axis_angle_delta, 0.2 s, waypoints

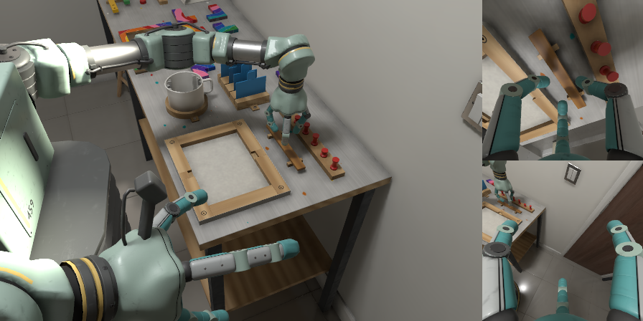R 405 -254 396, 79 39 -48, 36 -92 -16, 142, tips 0 -82 147, 71 41 147, -71 41 147. L 626 289 65, 0 0 -100, 97 24 0, 47, tips 0 32 147, 27 -16 146, -27 -16 146. Base. Camera 377 -488 790, 11 69 -72, 99 -16 1

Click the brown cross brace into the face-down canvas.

right position: 0.0 0.0 0.0; rotation: -0.83 0.54 -0.09 0.1
left position: -0.4 -0.1 -2.6; rotation: 0.46 -0.51 0.73 0.2; gripper: 4.7; thumb: 0.0 0.0 0.0; index: 0.1 0.0 0.0; middle: -0.1 0.0 0.0
base: 0.0 0.0 0.0
